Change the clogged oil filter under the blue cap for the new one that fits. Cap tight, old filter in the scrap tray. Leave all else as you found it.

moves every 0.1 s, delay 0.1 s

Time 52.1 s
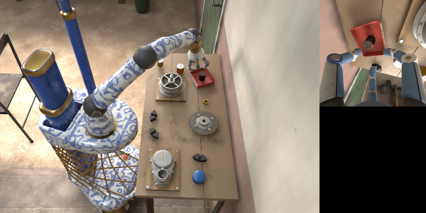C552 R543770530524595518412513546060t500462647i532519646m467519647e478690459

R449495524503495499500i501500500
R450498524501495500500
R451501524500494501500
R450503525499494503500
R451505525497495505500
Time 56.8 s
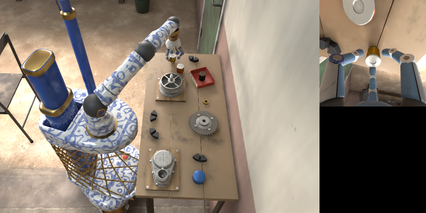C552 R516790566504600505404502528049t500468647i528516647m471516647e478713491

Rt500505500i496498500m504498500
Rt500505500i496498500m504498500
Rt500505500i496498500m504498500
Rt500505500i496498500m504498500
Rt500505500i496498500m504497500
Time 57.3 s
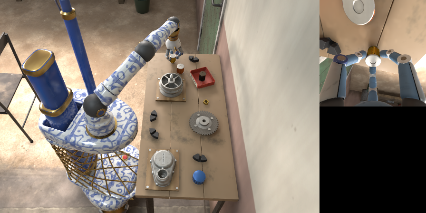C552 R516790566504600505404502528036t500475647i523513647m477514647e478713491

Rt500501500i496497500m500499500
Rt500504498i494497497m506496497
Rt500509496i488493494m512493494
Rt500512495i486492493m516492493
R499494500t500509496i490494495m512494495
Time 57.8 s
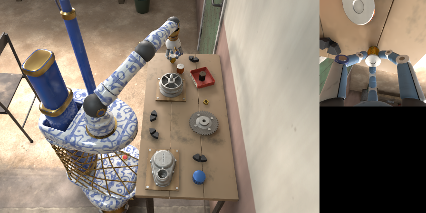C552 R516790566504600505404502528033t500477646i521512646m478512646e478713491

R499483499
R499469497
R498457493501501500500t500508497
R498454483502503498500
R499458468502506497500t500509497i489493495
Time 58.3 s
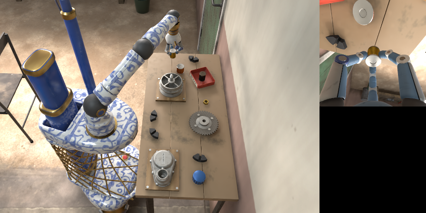C552 R516774563505600507405503530033t500477646i521512646m478513646e476704486

R501466456503509496500i488493495m513493495
R501472450504511495500t500511496i486492494m514492494
R501476448505512495500t500512495i484491493m516491493
R501477447505512496500
R502479446504511496500
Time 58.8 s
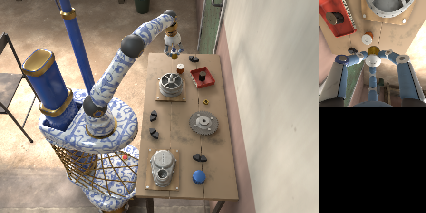C552 R517758535517598514414508550032t500477646i521512646m478513646e465681462

R502481445503511497500
R503485446503511498500
R505487445502511498500
R505489444501511498500
R505490443500511499500
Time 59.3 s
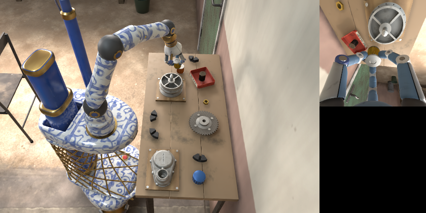C552 R519751509524596515425509565032t500477646i521512646m478513646e446670447

R506492444500511500500
R507494444499510500500
R507495443499510500500
R506496443499511500500
R507497444498511500500
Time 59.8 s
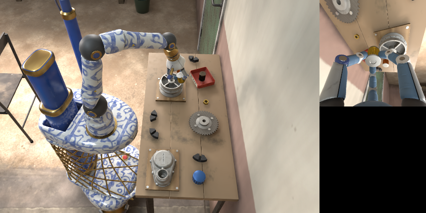C552 R522748480527596511438509578032t500477646i521512646m478513646e432667444

R507498444498510500500
R507499444498510500500
R507500443498511500500
R506501443498511500500
R505501443498510500500
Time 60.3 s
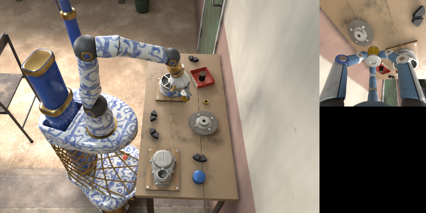C552 R526748450529596503454511588032t500478646i521512646m478513646e430666442

R504501443498510500500
R502502444498511500500
R500504443498511500500
R497505443499511501500
R494506444500511502500
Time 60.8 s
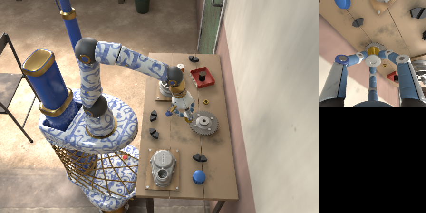C552 R527749420528596496471512595032t500478646i521512646m478513646e432667438

R491508445500511502500
R485510447500511503500
R480513448501511504500
R475515453502511505500
R469518456503511506500
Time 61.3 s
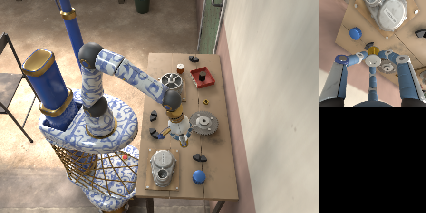C552 R518755393521598494490508599032t500478646i521512646m478513646e436668432

R466518460503510507500
R466519462503510507500
R469518466502509507500
R475514473502507506500
R483509482501505504500
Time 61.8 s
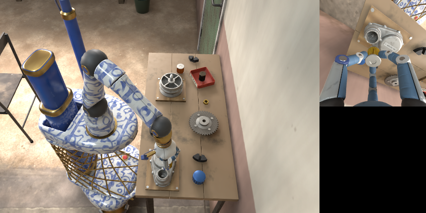C552 R501765373508600497507502600032t500478646i521512646m478513646e439669425

R490505489
R495502495500501501500
hold
R500500500499500501500
hold
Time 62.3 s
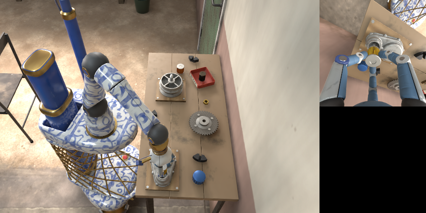C552 R499766371506600497508503600032t500478646i521512646m478513646e440670423

hold
hold
R501508500
R501516499i484492493m515491493
R501519499
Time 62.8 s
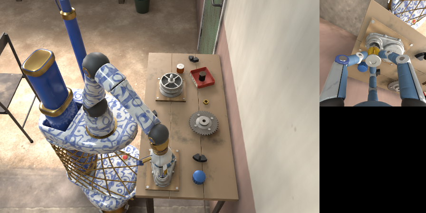C552 R499769371506600497508503600032t500478646i521512646m478513646e441670422

R500516499
R500514500
R500514500
R500513501
R500512501
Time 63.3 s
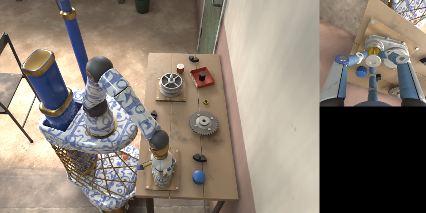C552 R499777371506600497508503600032t500478646i521512646m478512646e444671420

R500512500
R500511500
R500507500
R500503500
hold
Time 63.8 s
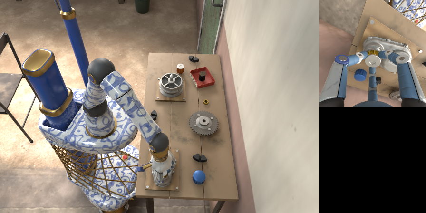C552 R499781371505600497508503600032t500477646i520512645m478512646e445672418

Rt500513494i486493494m516492493
Rt500510496i489494496m513494495
R500500500t500503499i496498499m504498499
R500498500t500499500i500500501m499500500
R500498500t500499500i501501500m499500500
Rt500498500i502501500m499501500
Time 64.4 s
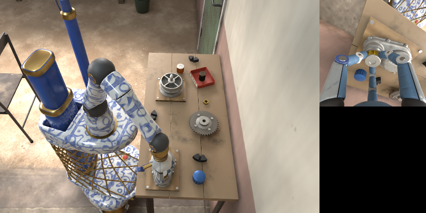C552 R499781371506600497508503600035t500476647i521513646m476512647e445672419

Rt500498499i502501499m499501499
R500498500t500493500i505503500m496503500
R499490500t500488500i510506500m491506500
R500480500t500484501i515508501m487509501
R506474501499495499500t500482500i517509501m484510500
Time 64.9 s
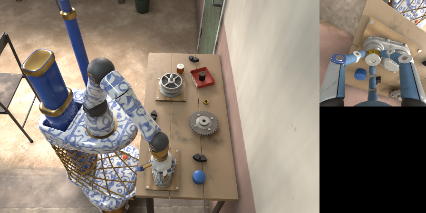C552 R499777371506600496508503600056t500464647i531518646m468518647e443671420

R513473501498490498500i512506501m489507500
R520481501496486497500
R524492501495484497500
R527498501495483497500
R527500501495482498500
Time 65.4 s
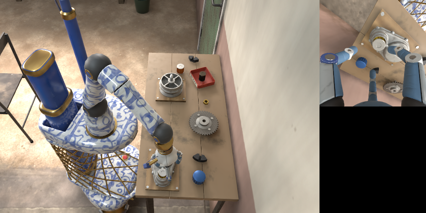C552 R509769372512599492484510598081t500451646i542524647m458524647e443671422

R527501501495482499500
R528503501496482500500
R527505500498482502500
R527507500499482503500
R527509500500483504500
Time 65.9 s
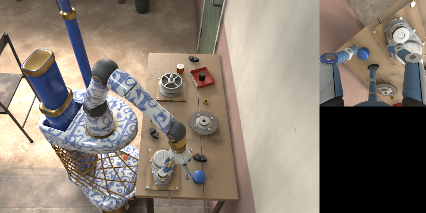C552 R522770372513599491456514588082t500451646i542524647m458524647e452675416

R526510501501483505500
R526511501502483506500
R525511500503483507500
R523511500503485506500
R519510500503487505500
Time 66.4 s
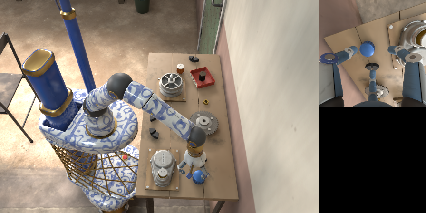C552 R535776373504600497429505571082t500451646i542524647m458524647e466686408

R513506501502491503500
R508503500501495501500
R503501500501498500500
hold
R500500500500500500500
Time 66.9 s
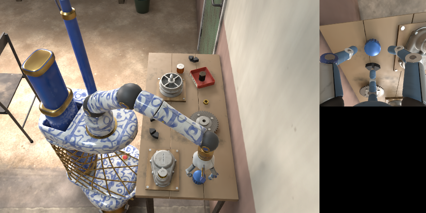C552 R540778373500600500422500562082t500451646i542524647m458524647e470691405

R500500500
R500501500t500503500i497499500m502499500
R500509500m503498500
R500518500t500507500i491495499m509495499
R500527500t500501500i499500500m501500500
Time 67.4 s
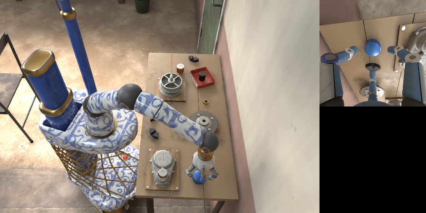C552 R540781373500600500422500562077t500453646i540523647m459523647e471692405

R500532500t500506499i493496498m507496499
R500529501t500499500i502501500m498501500
R500520501i502501500
R500513500
R500510500
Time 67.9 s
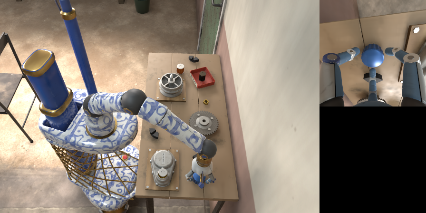C552 R540794373500600500421500562071t500456646i537522646m462522646e474696403

hold
hold
hold
Rt500505500i496497500m504498500
R500500500
Rt500505500
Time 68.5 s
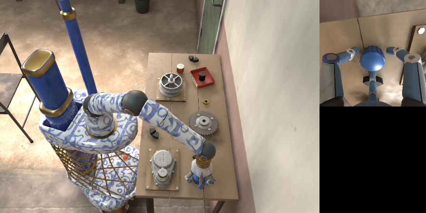C552 R540796373500600500422500562070t500457646i537521647m463522646e474696402

Rt500505500i496498500m504498500
Rt500505500i496498500m504498500
Rt500505500i496498500m504498500
Rt500505500i496498500m504498500
Rt500505500i496498500m504498500
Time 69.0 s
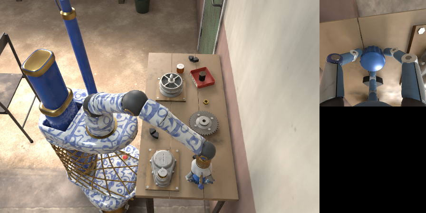C552 R540796373500600500422500562056t500465647i532518647m468519646e474696402

Rt500501500i499500500m499500500
Rt500511496i485491495m514491495
Rt500523491i471483486m528483487
Rt500531485i462478477m538478478
R500494500t500530486i464479478
R500484500
